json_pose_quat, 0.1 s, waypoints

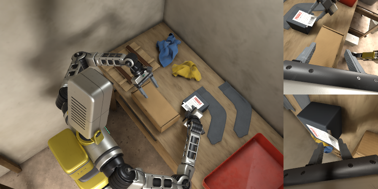R 601 -99 97, 51 58 -64, -77 -2 -64, 39. L 451 88 222, 14 -70 -71, -98 -20 0, 78. Base. Camera -23 -423 1493, 29 36 -88, 80 -60 1
{"right": {"position": [0.601, -0.099, 0.097], "rotation": [0.426, -0.713, 0.556, -0.028], "gripper": 0.039}, "left": {"position": [0.451, 0.088, 0.222], "rotation": [0.244, 0.714, -0.586, 0.296], "gripper": 0.078}, "base": [0.000, 0.000, 0.000]}

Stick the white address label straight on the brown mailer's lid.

{"right": {"position": [0.602, -0.099, 0.101], "rotation": [0.425, -0.714, 0.555, -0.030]}, "left": {"position": [0.452, 0.089, 0.222], "rotation": [0.242, 0.713, -0.588, 0.297]}}
